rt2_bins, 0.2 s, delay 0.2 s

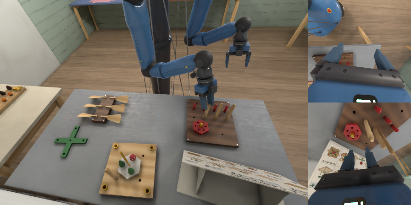R 445 -76 173, 34 3 -94, -9 100 0, 35. L 310 287 173, 19 6 -98, 73 66 18, 94. Base. Camera 717 -487 721, -59 28 -76, 51 86 -8

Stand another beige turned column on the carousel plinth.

0 125 135 124 128 128 128 161 128 128 128 128 128 128 0 128 128 128
